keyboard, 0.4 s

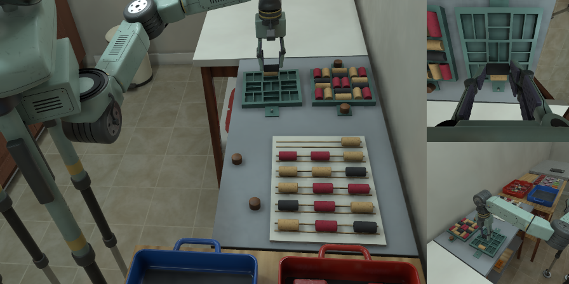R 99 705 1136, 0 100 -1, -100 0 8, 44. Base. Camera 795, -7 66 74, 99 11 0

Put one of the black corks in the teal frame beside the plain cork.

> f19 w14 x5
